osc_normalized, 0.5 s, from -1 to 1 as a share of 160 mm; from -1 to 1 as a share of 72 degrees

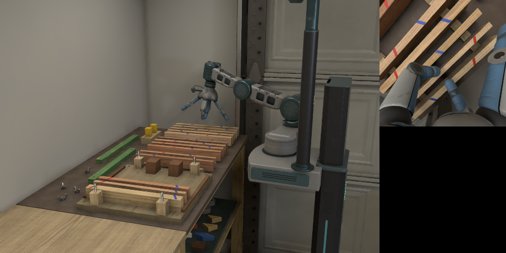R 527 -287 117, 14 17 -98, 9 -98 -16, 20, tips 0 -20 158, 125 0 138, 0 20 157, -124 0 138. Base. Camera -253 1741 679, 38 -88 -27, -92 -39 -1

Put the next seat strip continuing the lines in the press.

[-0.010, -0.001, -0.299, -0.122, 0.102, -0.005, 0.74, 0.000, 0.000, 0.000, 0.000, 0.000, 0.000, 0.000, 0.000, 0.000, 0.000, 0.000, 0.000, 0.000, 0.000, 0.000]
